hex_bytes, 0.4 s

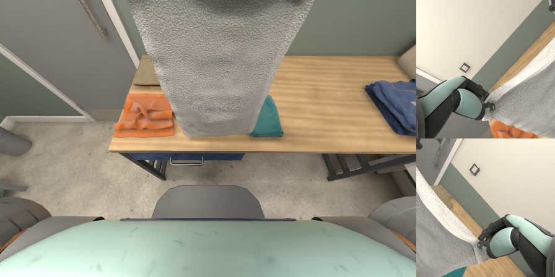R 126 64 281, 0 100 10, 0 -10 100, 0, tips 14 38 102, 19 50 105, 4 49 104. L -97 64 282, 0 99 10, -1 10 -99, 0, tips 15 -36 103, 19 -50 105, 6 -46 104. Base. Head 0 57. Camera 1380, 0 89 46, 100 0 0

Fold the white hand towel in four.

800800800800800800FFF800800800800800800800800800800800800800800800FFF800800800800800800800800800800800800800800
